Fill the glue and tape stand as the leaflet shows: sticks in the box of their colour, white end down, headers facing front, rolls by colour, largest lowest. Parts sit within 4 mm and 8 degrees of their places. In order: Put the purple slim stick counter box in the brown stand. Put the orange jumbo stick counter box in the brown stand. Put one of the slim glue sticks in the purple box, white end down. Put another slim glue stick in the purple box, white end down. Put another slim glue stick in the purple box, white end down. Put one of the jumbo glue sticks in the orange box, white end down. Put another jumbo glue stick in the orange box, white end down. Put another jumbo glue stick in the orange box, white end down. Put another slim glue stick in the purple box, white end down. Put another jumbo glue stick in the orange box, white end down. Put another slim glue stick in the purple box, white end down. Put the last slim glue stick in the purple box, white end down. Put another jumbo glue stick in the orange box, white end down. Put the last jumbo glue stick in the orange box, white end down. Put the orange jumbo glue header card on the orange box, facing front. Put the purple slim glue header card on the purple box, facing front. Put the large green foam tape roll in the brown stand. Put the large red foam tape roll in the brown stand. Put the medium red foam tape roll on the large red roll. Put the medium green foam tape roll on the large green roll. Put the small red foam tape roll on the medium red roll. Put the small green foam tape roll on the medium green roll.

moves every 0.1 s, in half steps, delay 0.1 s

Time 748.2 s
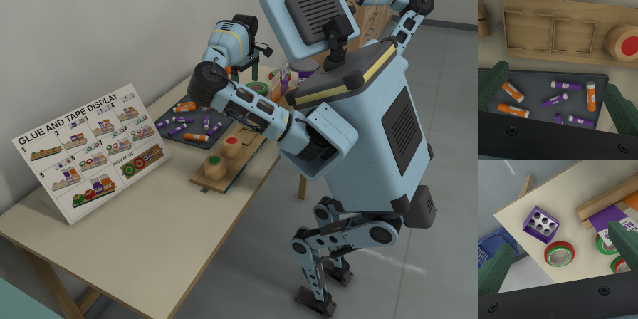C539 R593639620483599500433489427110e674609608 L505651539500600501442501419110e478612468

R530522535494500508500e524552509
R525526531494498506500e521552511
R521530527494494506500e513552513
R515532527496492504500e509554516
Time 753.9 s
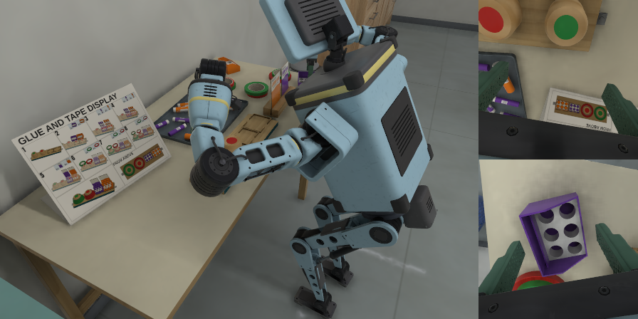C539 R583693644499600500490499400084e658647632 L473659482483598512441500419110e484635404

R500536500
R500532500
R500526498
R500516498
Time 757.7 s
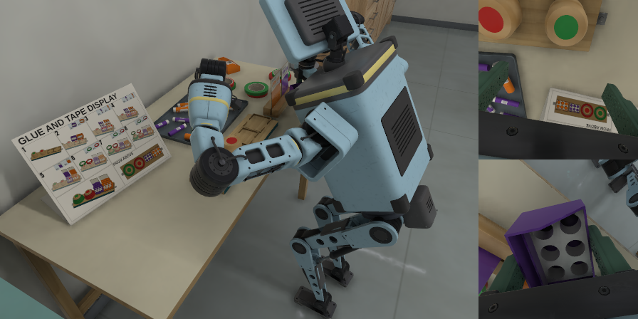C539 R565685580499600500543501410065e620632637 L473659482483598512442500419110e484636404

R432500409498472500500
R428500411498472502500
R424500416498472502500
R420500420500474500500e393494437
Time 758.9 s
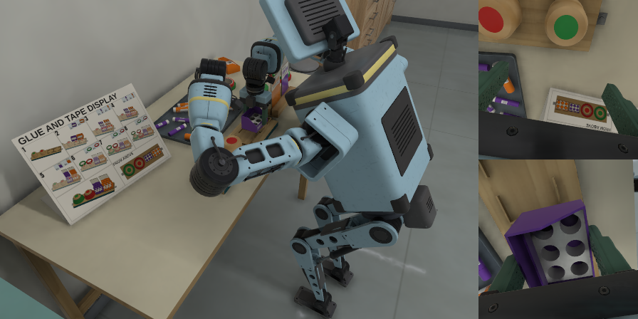C539 R511686533501600501586500449065e555630598 L473659482483598512442500419110e484636404

R461540486e481520473
R486538497500498502500
R496522502 L500500500
hold
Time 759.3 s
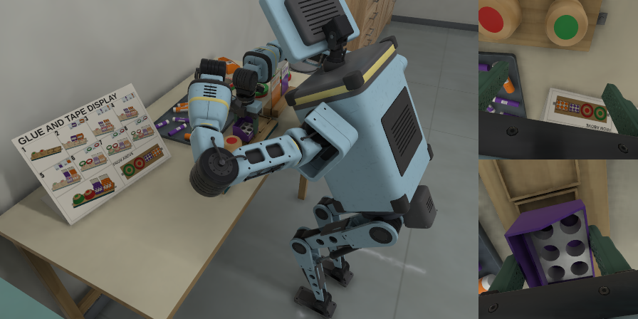C539 R504693531500600501588500453065e550634591 L473659482483598512441500419110e484636404

hold
hold
R498502508492500496500
R497504512484500493500
R496508510486502495500
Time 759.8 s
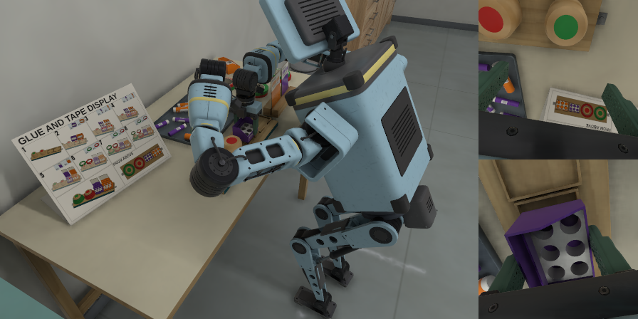C539 R504694531501600498589498453065e550636592 L473659482483598512441500419110e484636404

R498508504494500496500
R500506502498500498500
R498504504498500500500
R498502506500500500500
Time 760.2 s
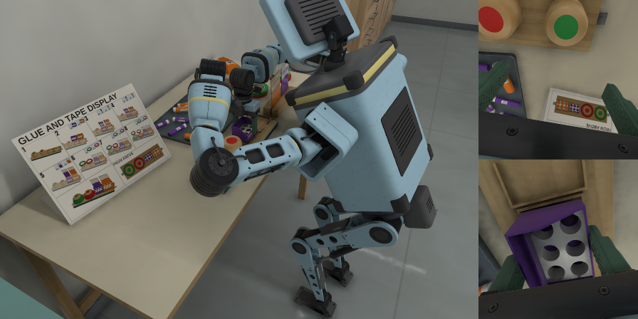C539 R504695533504600491588492453065e551639595 L473659482483598512441500419110e484636404

R498502504504500502500
R498504502508500504500
R500506500512500505500
R500508500512500507500
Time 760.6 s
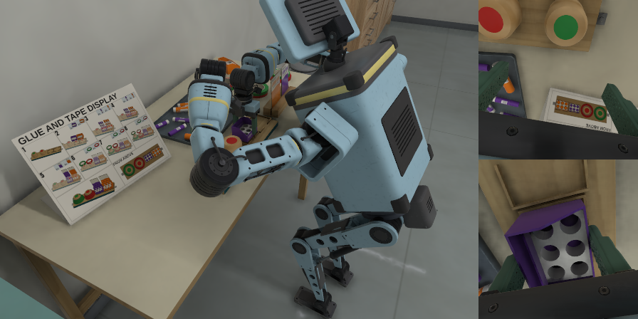C539 R504696533503600493588494453065e551639595 L473659482483598512442500419110e484636404

R500506498510500506500
hold
hold
hold
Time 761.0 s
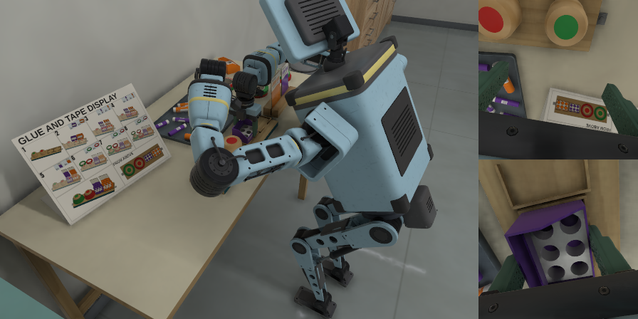C539 R504697533500600500588501453065e550637593 L473659482483598512441500419110e484636404

R500502498
R500504498
hold
R500502500500500500510
hold
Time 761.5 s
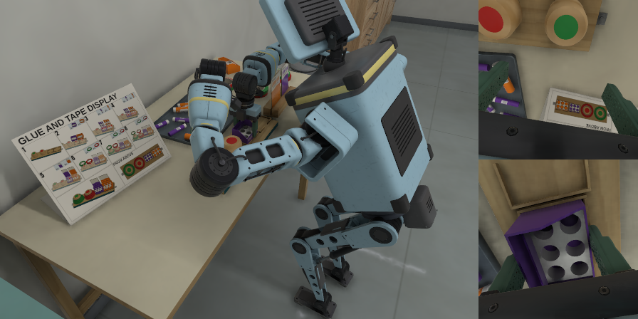C539 R504698533500600500588501453065e550638592 L473659482483598512441500419110e484636404

hold
hold
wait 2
R502480500
R500460500
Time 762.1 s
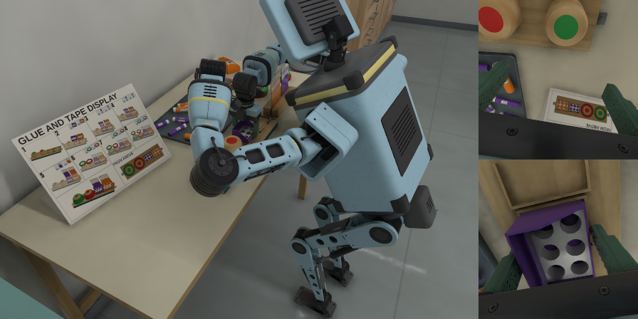C539 R504698533500600500588501453075e550638592 L473659482483598512441500419110e484636404

R500442500e506466498
R502430504e510456500
R513424521
R528426541
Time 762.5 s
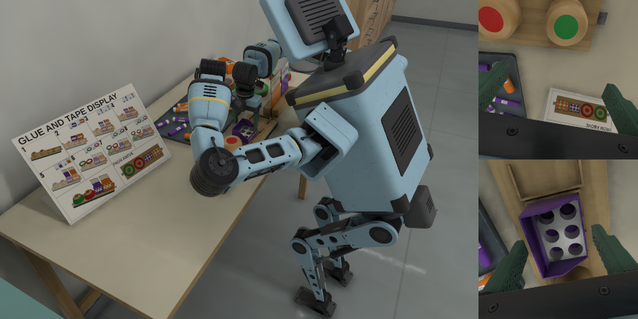C539 R504686533499600500588501453075e551631592 L473659482483598512441500419110e484636404

R541434560
R549442572
R552446576e561474565
R552446576e563472557
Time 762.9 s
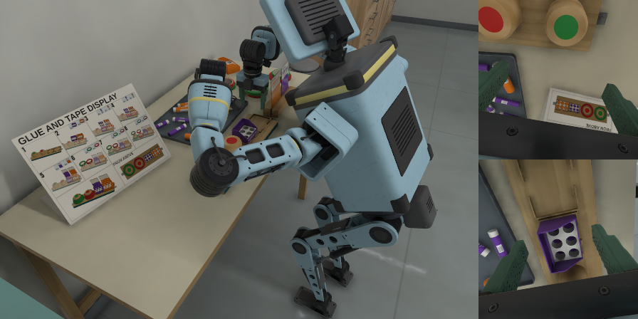C539 R512671545499600500588501453075e560624603 L473659482483598512441500419110e484636404

R552446576e563480553
R552448574e564486551
R549450570e562486543
R543456562e556490535
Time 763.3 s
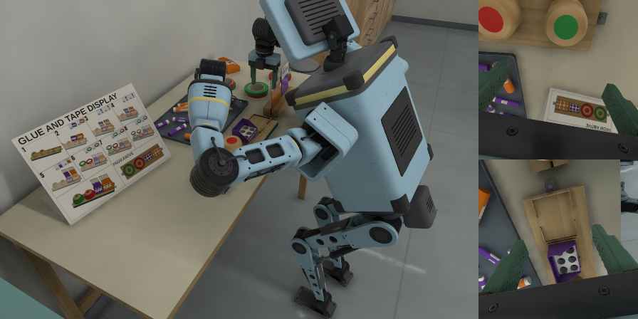C539 R524659561499600500588501453075e575620616 L473659482483598512441500419110e484636404

R532468547e541490522
R519478531
R511490516
hold
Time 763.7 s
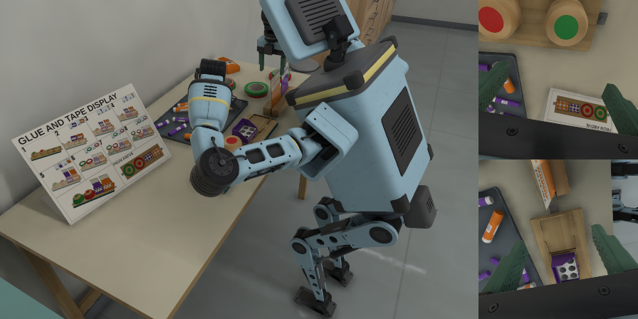C539 R531651571499600500588501453075e585618622 L473659482483598512441500419110e484636404

R500500500
hold
R500498500 L500498500
R500488498e480522501 L500488502e494504506
R500470498e464538500 L500470502502500502500e487506515
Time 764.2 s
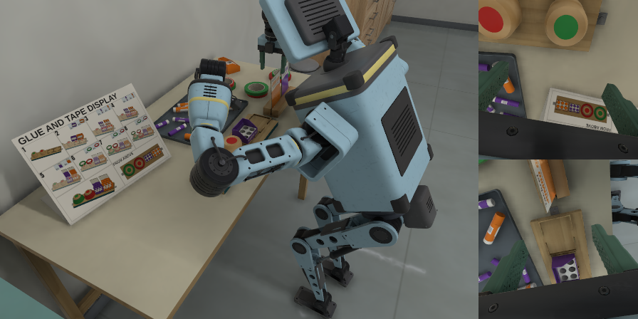C539 R532651572499600500588501453075e585618622 L473659482483598512441500419110e484636404

R500458500e464530496 L500458500e483504519
R500454500500502500500e474508491 L500454500e483496521
R500460500e486484491 L502458500e487494521
R500472500e500474496 L500472500e491494518
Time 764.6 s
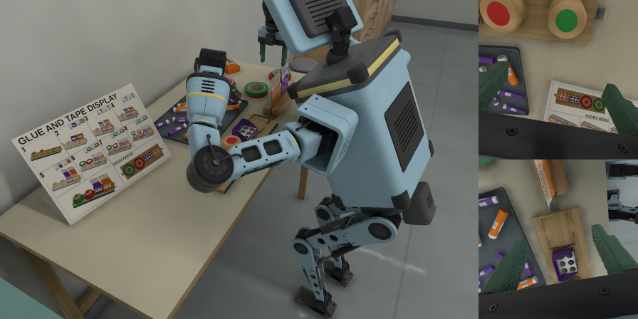C539 R532642572499600500588501453075e579623621 L473651482482598513442500419110e481636408

R498490500e502484498 L498490500498500498500e495500512
L498502500
hold
hold
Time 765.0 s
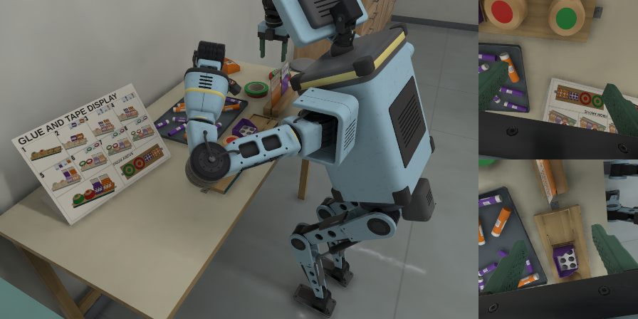C539 R532639572499600500588501453075e579620621 L472647482483598512442500419110e479636411

hold
hold
R500500500 B505504504
B513511510
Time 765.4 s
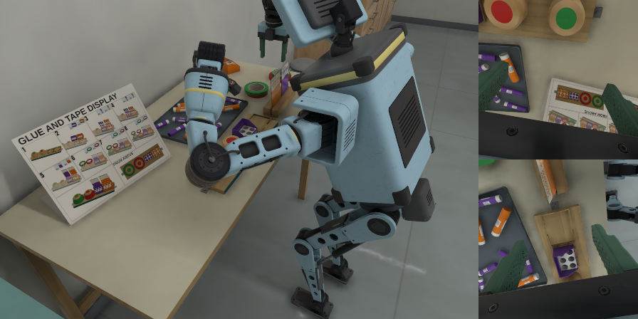C539 R532639572499600500588501453075e579620621 L472647482483598512442500419110e479636411

R494502500500500498500 B522520518
R490502498 B528527524
B532530527
B533530527
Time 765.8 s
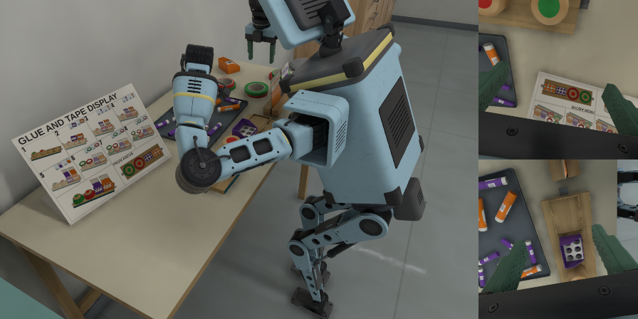C539 R517639567500600500590500457075e561620618 L462647474482598511446500416110e472636403

B530528525
B524522520
B516515513
B507506506
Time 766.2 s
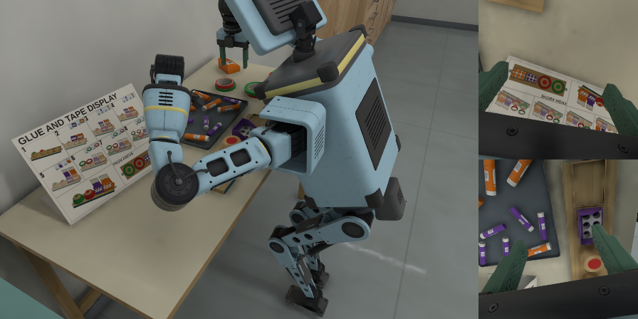C539 R493639557500600500593500464075e534620612 L445648461482598510452500412110e462636391

hold
hold
hold
hold
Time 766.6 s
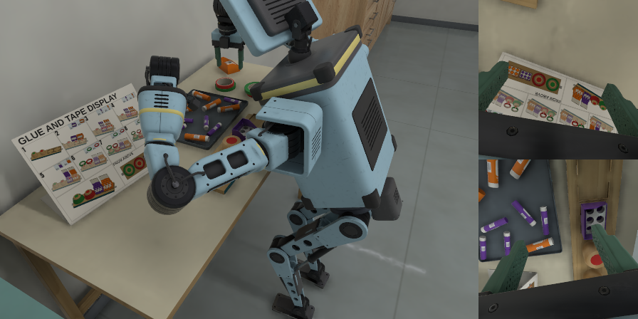C539 R491639557500600500594500465075e530620611 L444647459482598510453500412110e461636390

hold
hold
hold
R499508520502496502519e519494515
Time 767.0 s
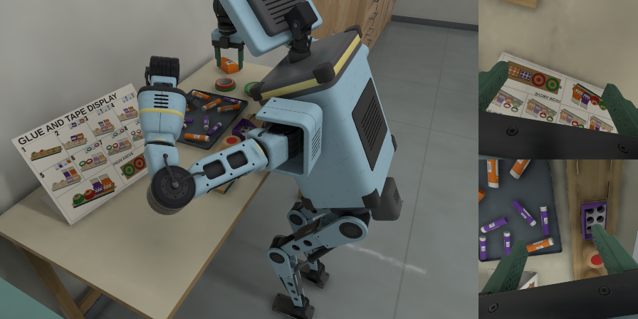C539 R491639556500600500594500465075e530620611 L444647459482598510453500412110e461636390

R498516544504490504500e535488526
R499524568508486504500e554482537
R498530586508482504500e568478543
R497532598510480506500e578474542
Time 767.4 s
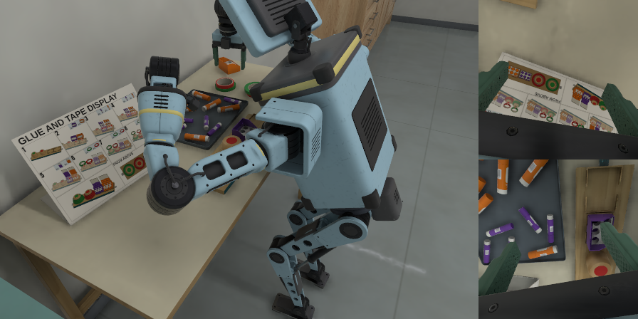C539 R490642565498600504596503471094e537617616 L444647459482598510453500412110e460636390

R497536604512478507500e578482538
R497538606512478505500e566506535
R497536606512478505500e556524531
R497538604512478503500e549530528
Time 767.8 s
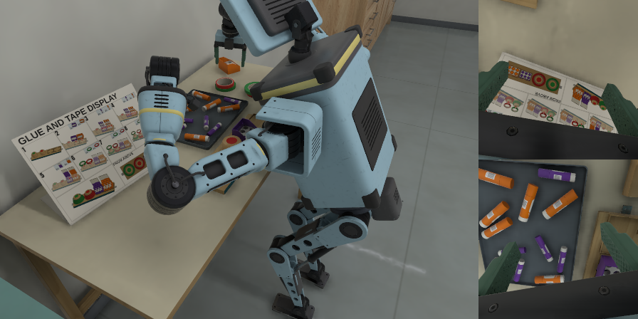C539 R490650587492599511599509488094e553615625 L444647459482598510453500412110e461636390

R497536604514478503500e551530526
R497536606514478503500e549528522
R497538604514478503500
R497538604514480503500
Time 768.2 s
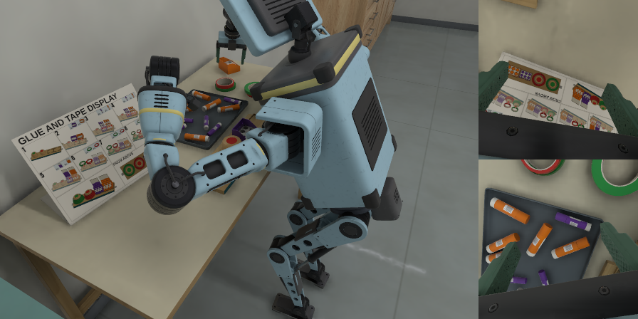C539 R489658611487597518599513506094e564621630 L444647459482598510453500412110e461636390

R497538604514480503500
R497538604516478503500
R497536604516478501500
R497536604516480501500
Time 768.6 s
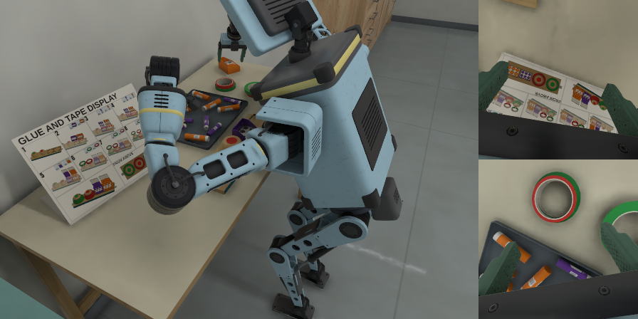C539 R488667634481594526596513523094e572628633 L444647459482598510453500412110e461636390

R497538604516480501500
R497538604516480501500
R495538604516480501500
R495536604516480499500
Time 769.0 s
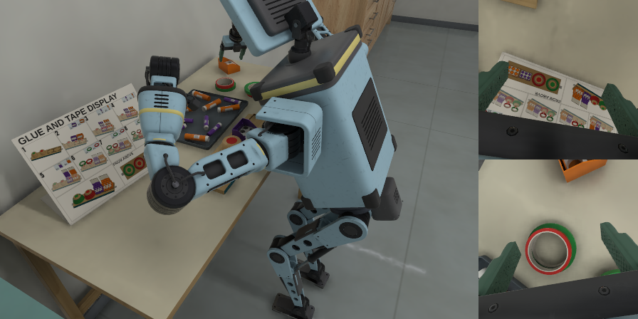C539 R488675657476591534592510539094e577632634 L444647459482598510453500412110e461636390

R495536602516480499500
R494534594516482499500
R496530582514484499500e486508499
R495522562510488502500
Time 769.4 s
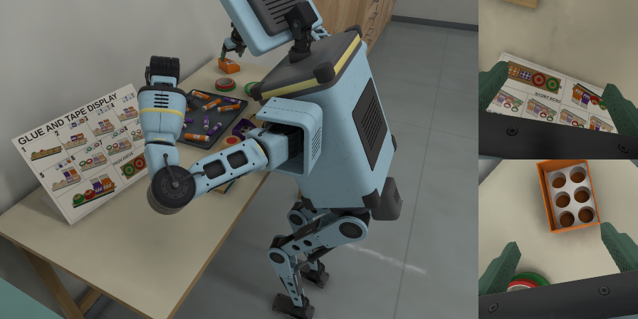C539 R487683680471586541585503553094e576637634 L444647459482598510453500412110e461636390

R496514542508492502500
R497508520
hold
R498498500
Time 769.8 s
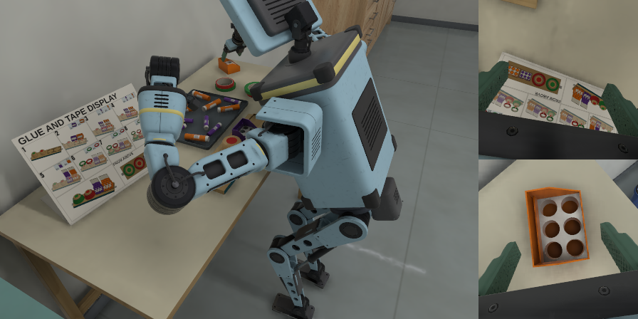C539 R487686690468584544581500558094e573638634 L444647459482598510453500412110e461636390

hold
R498500500
R498508500500504502500
R498520502500510502500
R498532502500510502500
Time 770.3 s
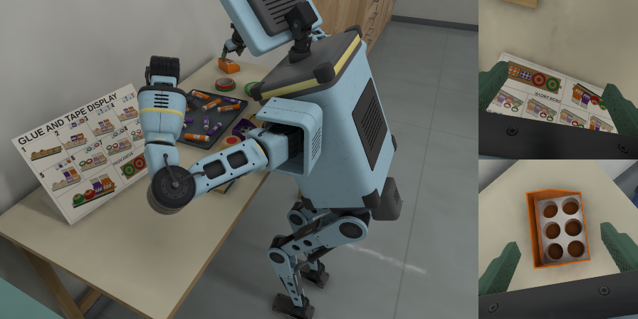C539 R486687690468584545582500557094e573638634 L444647459482598510453500412110e461636390

R496538500500508502500
R498540500
R500540500
R500536500
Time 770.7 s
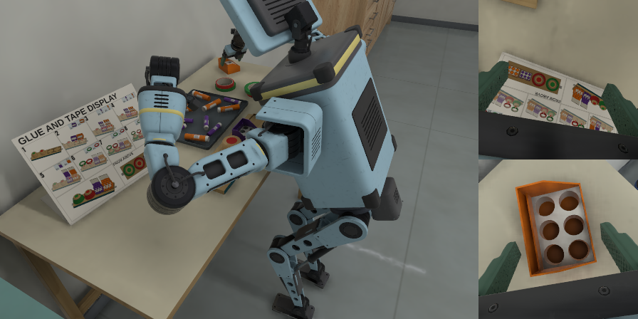C539 R486695691470583547585501552094e571641634 L444647459482598510453500412110e461636390

R500528498
R500516500
hold
hold
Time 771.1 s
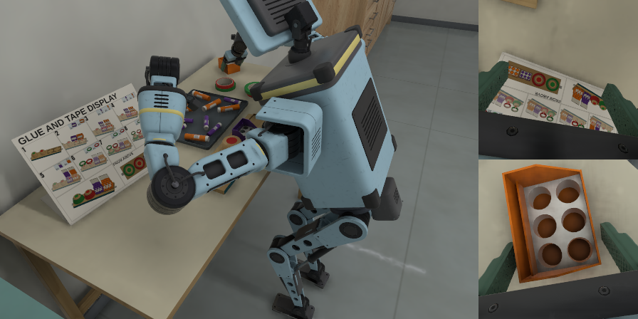C539 R486701691470583547585501552094e571644633 L444647459482598510453500412110e461636390

R500500500498500500497
R500500500498500500496
hold
R500500498500500500497
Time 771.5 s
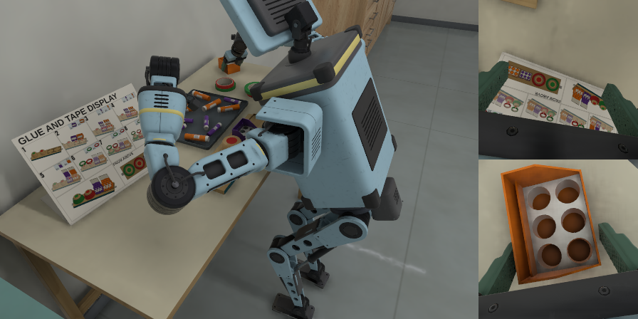C539 R486701691470584546585502552090e571644633 L444647459482598510453500412110e461636390

hold
R500500500500500500497
hold
R500500500500500500497
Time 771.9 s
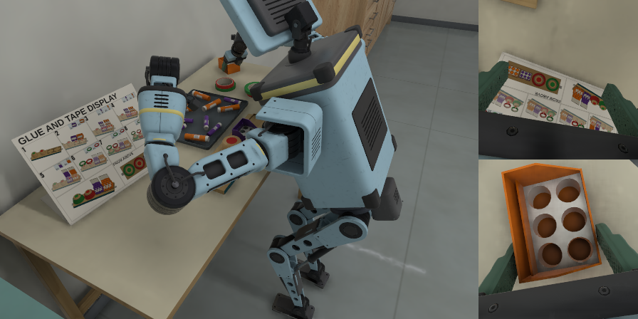C539 R486701690470584546585502552084e571644633 L444647459482598510453500412110e461636390

hold
R500500500500500500497
hold
R500500500500500500497
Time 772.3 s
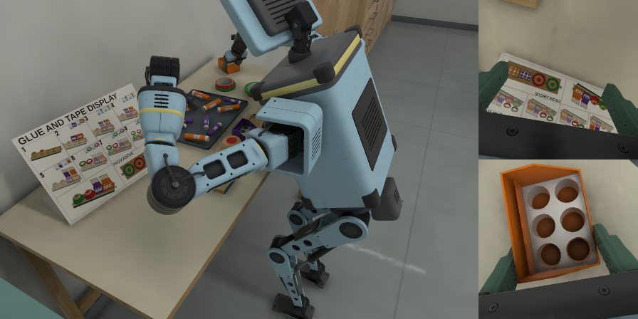C539 R486701690470584546585502552078e571644633 L444647459482598510453500412110e461636390

hold
R500500500500500500497
hold
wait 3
R500480502
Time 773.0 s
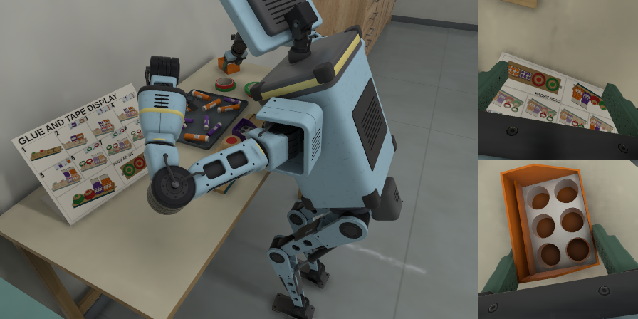C539 R486701690470584546585502552075e571644633 L444647459482598510453500412110e461636390

R502458498500502500500
R505440482498508498500
R508436460496518498500e514466501
R513450431496524498500
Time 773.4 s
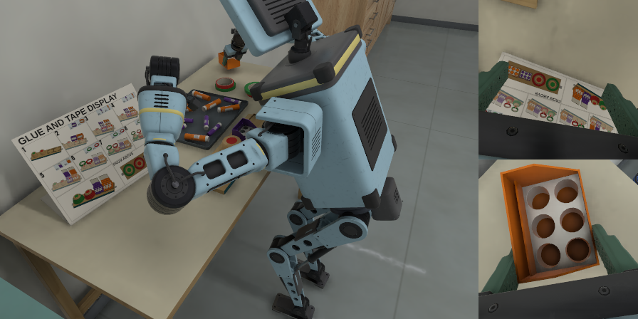C539 R487691688473584546587502548075e572641634 L444647459482598510453500412110e461636390

R520468409496528498500
R523480397496528498500
R521486393496526498500
R521492393496522498500
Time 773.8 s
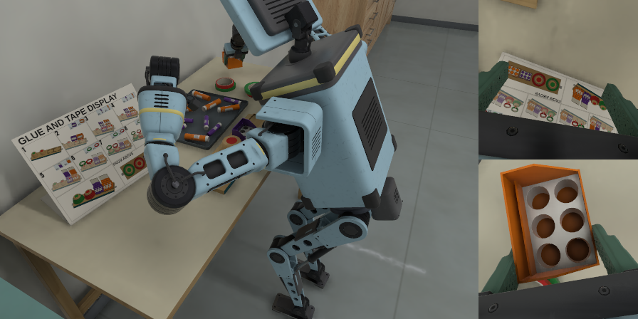C539 R491685667483586548595502530075e576636634 L444647459482598510453500412110e461636390

R519496391496520498500e498492500
R519498389498518500500e488490499
R521500391498518498500
R521498391498518498500
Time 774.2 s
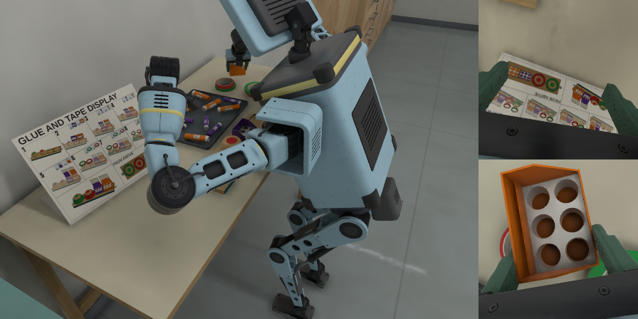C539 R495684644490587548599502516075e575635634 L444647459482598510453500412110e460636390

R519502389498516498500
R519502389498516500500
R519502389498516498500e445488487
R519500389500516498500e437462481
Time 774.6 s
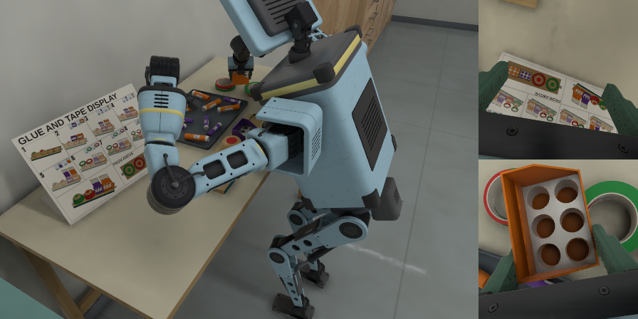C539 R500684620497588548600502503075e568635633 L444647459482598510453500412110e461636390

R519500387500516498500e427446471
R521500387500516498500e422438464
R521502389500518498500e420432452 Le502498498
R521500391500518500500e417428438
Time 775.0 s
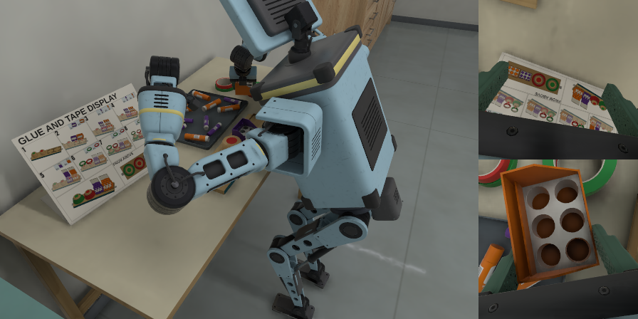C539 R504684596504587549600501491075e553625627 L444647459482598510453500412110e460636390

R523502389500518498500e417440430
R523500387502520498500e416448422
R523502389502522498500e418462412
R523502389502526498500e424480412
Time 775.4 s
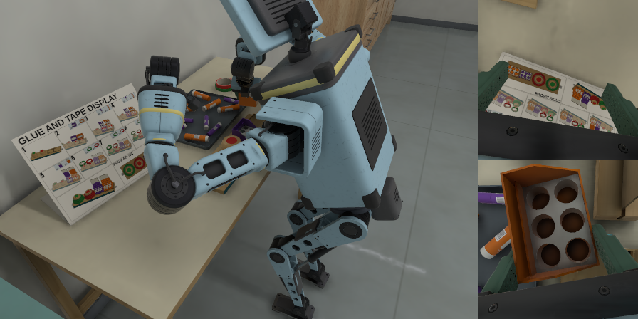C539 R509684572512586549597500476075e535611612 L444647459482598510453500412110e461636390

R521502393504530498500e430496417
R518518415504528498500e440514427
R513534441504522498500
R509540470502512500500
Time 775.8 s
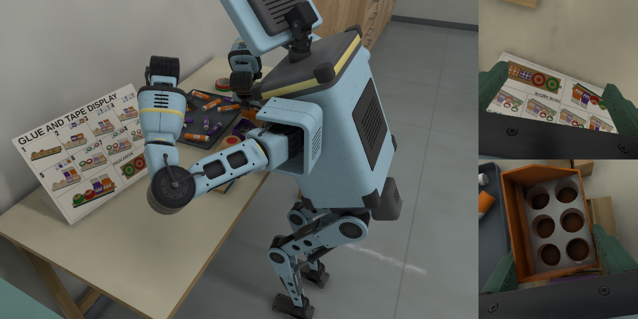C539 R513686552523584549590500457075e520610594 L444647459482598510453500412110e461636390

R504538490
R502524498498502500500
hold
hold
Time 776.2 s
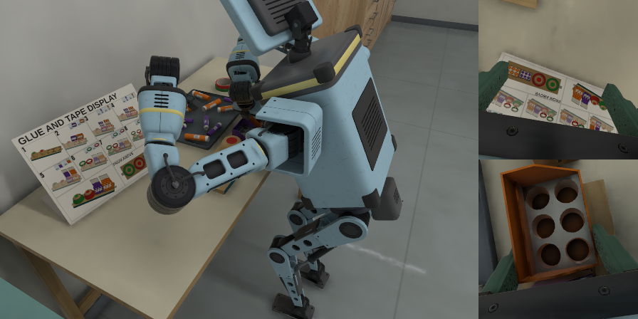C539 R514693550525584548589500454075e516615590 L444647459482598510453500412110e461636390

hold
R500502502502500492500
R502504504503500484500
R502508504501500486500
R500508502502500494500
